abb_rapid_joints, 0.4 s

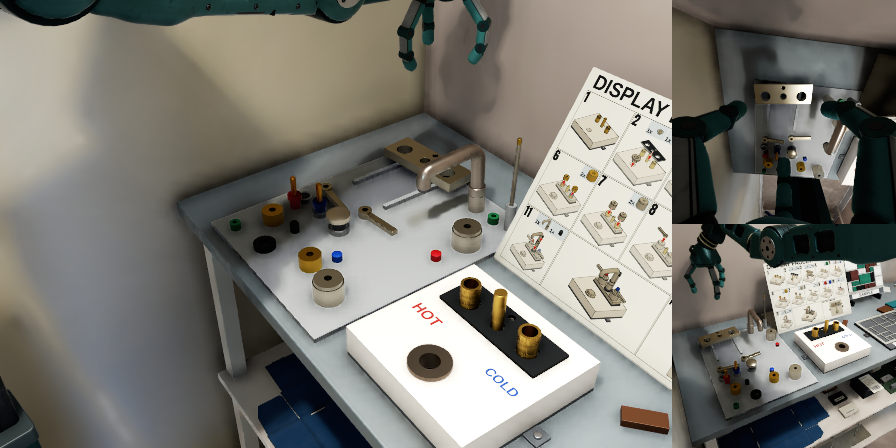R joints -5 65 37 31 -77 128, 705 115 219, 0 0 -100, -55 -84 0, 97, tips 0 -57 152, 49 28 152, -49 28 152. Torso joints 766. Base. Camera -131 -602 693, 52 61 -59, 74 -67 -4
MoveAbsJ [-5.4,65.5,37.0,31.0,-76.7,128.4], vmax, fine, tool0;
g_MoveTo 96.6;
Set_thumb [0.0,-57.1,152.1];
Set_index [48.8,28.2,151.9];
Set_middle [-48.8,28.2,152.2];
Set_torso [765.8];
Set_base [0.0,0.0,0.0];

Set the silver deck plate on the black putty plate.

MoveAbsJ [-5.4,65.4,36.9,31.0,-76.7,128.4], vmax, fine, tool0;
g_MoveTo 97.5;
Set_thumb [0.0,-57.3,152.2];
Set_index [49.5,28.8,151.8];
Set_middle [-49.2,28.2,152.2];
Set_torso [729.4];
Set_base [-0.1,0.0,0.0];
